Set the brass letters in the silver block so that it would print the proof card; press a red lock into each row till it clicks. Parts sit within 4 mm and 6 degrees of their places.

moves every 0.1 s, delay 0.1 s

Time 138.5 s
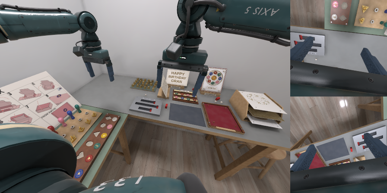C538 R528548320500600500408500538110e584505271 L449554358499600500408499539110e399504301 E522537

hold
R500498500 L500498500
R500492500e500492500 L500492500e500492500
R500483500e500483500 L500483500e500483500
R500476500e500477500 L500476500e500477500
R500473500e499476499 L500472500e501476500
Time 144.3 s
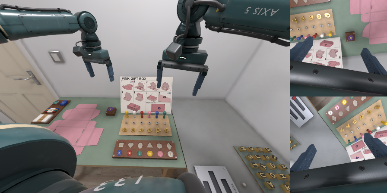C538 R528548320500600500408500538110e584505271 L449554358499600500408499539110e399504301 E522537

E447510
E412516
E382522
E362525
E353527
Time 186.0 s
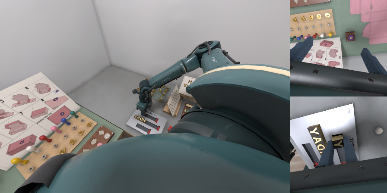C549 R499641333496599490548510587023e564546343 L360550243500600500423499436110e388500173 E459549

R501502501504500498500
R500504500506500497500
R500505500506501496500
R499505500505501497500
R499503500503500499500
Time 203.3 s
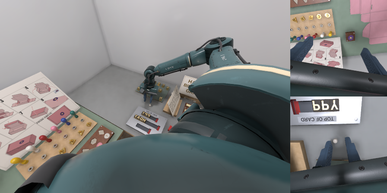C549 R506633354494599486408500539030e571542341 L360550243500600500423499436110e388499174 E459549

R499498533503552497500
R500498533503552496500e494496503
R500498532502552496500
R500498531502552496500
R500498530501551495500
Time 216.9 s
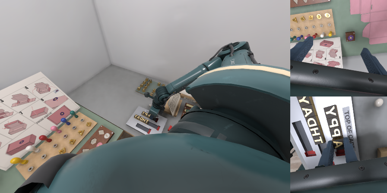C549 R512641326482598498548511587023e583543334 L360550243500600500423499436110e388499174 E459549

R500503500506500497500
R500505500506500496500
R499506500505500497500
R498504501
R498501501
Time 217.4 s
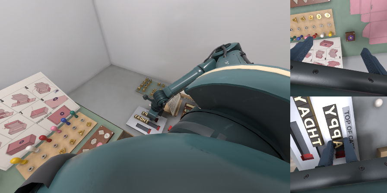C549 R512643326487599506548501588023e579545337 L360550243500600500423499436110e388499174 E459549

R499501501
hold
hold
R499501500500500500510
R500501500500501500507
hold
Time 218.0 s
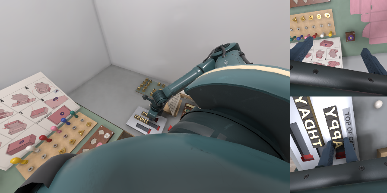C549 R511643326487599506548501588028e578545337 L360550243500600500423499436110e388499174 E459549

R500500500500500500500
R500494500
R500483500
R498478508500493500500
R495481521500480499500
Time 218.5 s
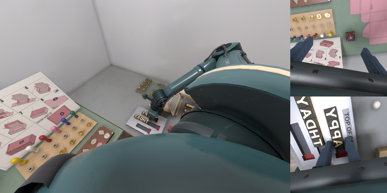C549 R512640326487599506548501587030e580544336 L360550243500600500423499436110e388499173 E459549

R492488535500469497500
R490493543499462496500
R489496548499456496500
R489497550500454497500
R489496552501452497500
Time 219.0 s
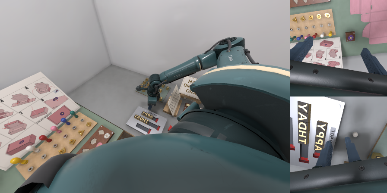C549 R508634345491600499495501600030e577541338 L360550243500600500423499436110e388499174 E459549

R490496554502451497500e470496513
R489497556503450497500e468498512
R489498555504450498500e466502511
R489498554503452498500
R490501547503458499500
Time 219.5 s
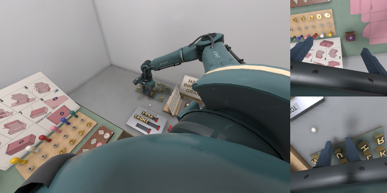C549 R502632373498600497420500560030e561540345 L360549243500600500423499436110e388499174 E459549

R493506537503467499500
R496508523503479500500
R498508512502489500500
hold
hold
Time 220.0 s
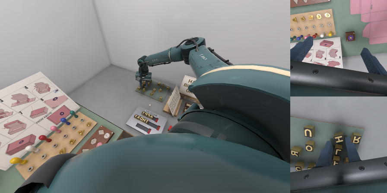C549 R499634390500600500401500513030e550544347 L360549243500600500423499436110e388499174 E459549

hold
R501509500500500500500
R501517500
R500520500
R499517500
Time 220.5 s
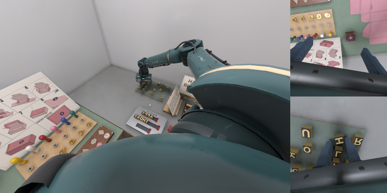C549 R499638390500600500401500512030e548546347 L360549243500600500423499436110e388499174 E459549

R500510500
hold
hold
R500500500500500500470
R500500500
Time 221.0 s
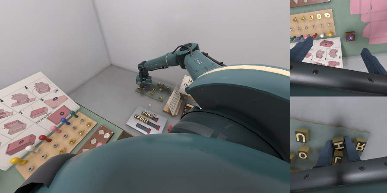C549 R499643390500600500401500512030e547549347 L360549243500600500423499436110e388499174 E459549

hold
hold
hold
hold
R500483500
R501467497500498500500
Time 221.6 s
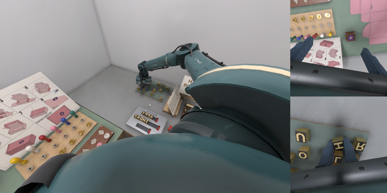C549 R499643390500600500401500512023e547549347 L360549243500600500423499436110e388499174 E459549

R504468485500492500500
R509483468500484500500e528483497
R514494456500477500500e533487494
R516497448499473500500e534489492
R517500443499471499500e533494490
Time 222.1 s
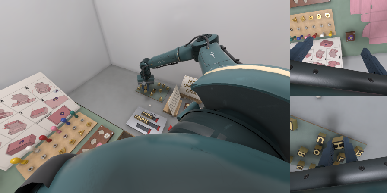C549 R503632376500600501401500486023e559540345 L360550243500600500423499436110e388499173 E459549

R517500441500470499500e531497489
R517501441500470500500
R517501440499470500500
R517501440499470500500
R516501443499471499500
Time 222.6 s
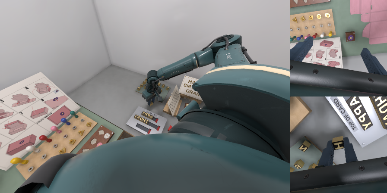C549 R512632344500600501423500437023e575539339 L360550243500600500423499436110e388500174 E459549

R514504451499475499500
R512507460500480500500
R507509475500487500500e505508497
R504509486499493500500
R501506495
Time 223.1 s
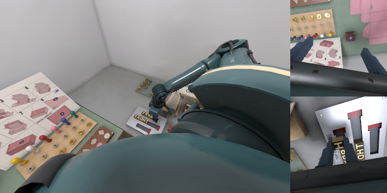C549 R518635324500600500451500413023e581542336 L360550243500600500423499436110e388499174 E459549

R500502499
hold
hold
R498507501495500503500
R496512501491499505500
R496511501493500505500
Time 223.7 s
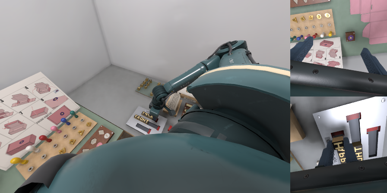C549 R517637323498600497452497413023e581543336 L360550243500600500423499436110e388499174 E459549

R498506501497500502500
R500503502500500500500
R501501503501500499500
R501502501504500498500
R500504500506500497500
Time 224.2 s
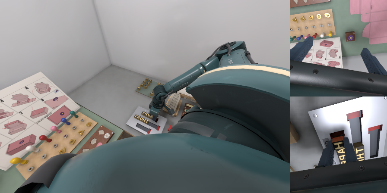C549 R517641324495599491452490413023e581543336 L360550243500600500423499436110e388499174 E459549

R500505500506500497500
R499505500505500498500
R499504500
R498502501501500499500
hold
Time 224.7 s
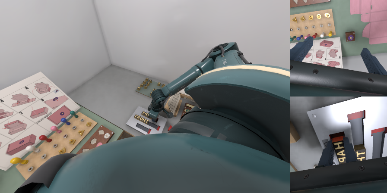C549 R516643324499600500452499412023e577545338 L360550243500600500423499436110e388499174 E459549

hold
hold
R500500500500500500510
R500500500500500500507
hold
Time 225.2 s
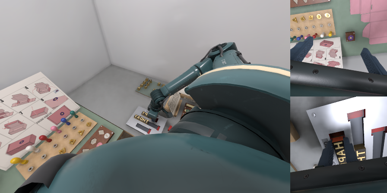C549 R516643324500600500452500412028e576545338 L360550243500600500423499436110e388499174 E459549

hold
R500499500
R500489500
R501479502500502500500
R504479515500512500500
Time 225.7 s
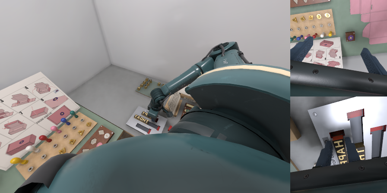C549 R516638324500600500451500413030e579544337 L360550243500600500423499436110e388499173 E459549

R507485530500524500500
R511491544500535500500
R513494552500541500500
R514496556500544500500
R514497557500546500500
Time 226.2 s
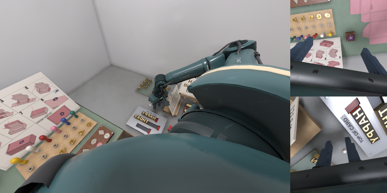C549 R521634344500600500413500451030e585541333 L360550243500600500423499436110e388499174 E459549

R515497558500547500500
R515497557500546500500e491497507
R515497557501546500500
R513497556501544500500
R512501548500538500500
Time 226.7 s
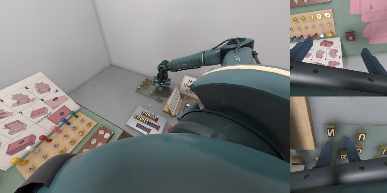C549 R529632374500600500406500533030e583540335 L360550243500600500423499436110e388499173 E459549

R510505539500531500500
R507508525501520500500
R504508512501510500500
R501505504
R500502501
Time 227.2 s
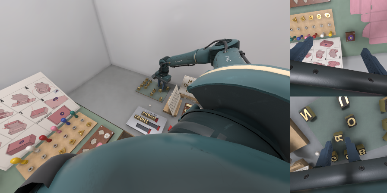C549 R533635389500600500427500568030e575542339 L360550243500600500423499436110e388499173 E459549

hold
hold
R500509499
R500517499
R500520499
R500517500
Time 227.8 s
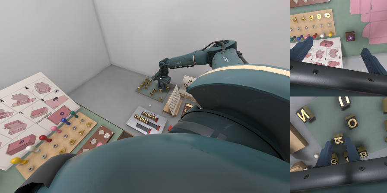C549 R533639389500600500427500568030e574544340 L360550243500600500423499436110e388499174 E459549

R500510500
hold
hold
R500500500500500500470
hold
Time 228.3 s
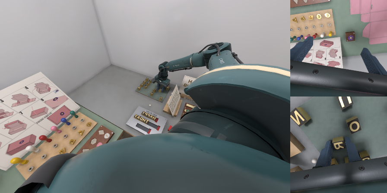C549 R533643389500600500427500568030e572546340 L360550243500600500423499436110e388499174 E459549

hold
hold
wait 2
R500483499
R499467497500499500500
R496469486500490500500
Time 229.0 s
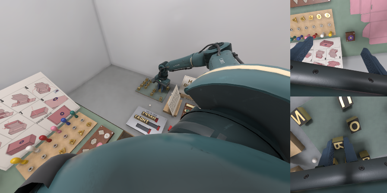C549 R533641388500600500426500568023e573545340 L360550243500600500423499436110e388499173 E459549

R492483471500480499500
R487493459500471499500
R485497451499465500500
R484499446499462500500e511495494
R484500444500461500500
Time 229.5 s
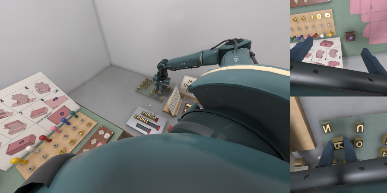C549 R528632372500600500406500534023e582541335 L360550243500600500423499436110e388499173 E459549

R483500444500461500500
R484501444499461499500
R483501444499461500500
R483501444499461500500
R484501444499461500500
